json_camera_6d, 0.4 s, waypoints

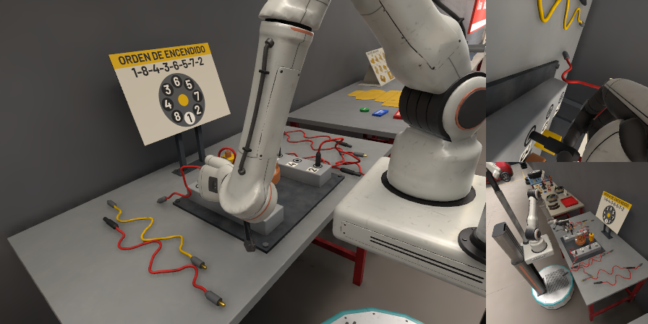R -17 58 800, 38 -6 92, -92 -5 38, 1, tips 26 50 154, 26 80 157, 9 64 89, -14 62 79, -32 60 72. Base. Camera 1328, -7 -90 -43
{"arm": {"position": [-0.017, 0.058, 0.800], "rotation": [-0.018, 0.997, 0.075, -0.925, -0.045, 0.378], "gripper": 0.001, "thumb": [0.026, 0.050, 0.154], "index": [0.026, 0.080, 0.157], "middle": [0.009, 0.064, 0.089], "ring": [-0.014, 0.062, 0.079], "little": [-0.032, 0.060, 0.072]}, "base": [0.000, 0.000, 0.000]}

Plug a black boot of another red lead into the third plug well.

{"arm": {"position": [-0.017, 0.053, 0.799], "rotation": [-0.015, 0.997, 0.076, -0.924, -0.043, 0.379], "gripper": 0.000, "thumb": [0.030, 0.077, 0.139], "index": [0.032, 0.053, 0.138], "middle": [0.009, 0.064, 0.088], "ring": [-0.014, 0.062, 0.079], "little": [-0.031, 0.060, 0.072]}, "base": [0.000, 0.000, 0.000]}
